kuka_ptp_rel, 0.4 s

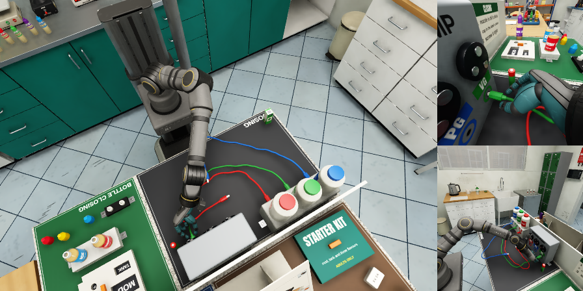R joints 143 -61 116 82 33 28 96, 667 -111 50, 69 8 -72, -7 -98 -17, 11, tips 12 23 104, 13 56 106, 6 37 57. Torso joints 535. Base. Camera 814 -18 899, -43 14 -89, 43 90 -6

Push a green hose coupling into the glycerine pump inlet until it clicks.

PTP_REL {A1 -0.10, A2 -0.06, A3 -0.04, A4 0.00, A5 -0.02, A6 0.03, A7 0.12}
GRIP(3.5)
SET_thumb({thumb_x 1.3, thumb_y 5.6, thumb_z 0.8})
SET_index({index_x 0.0, index_y -6.2, index_z 0.1})
SET_middle({middle_x -1.0, middle_y -0.4, middle_z 3.7})
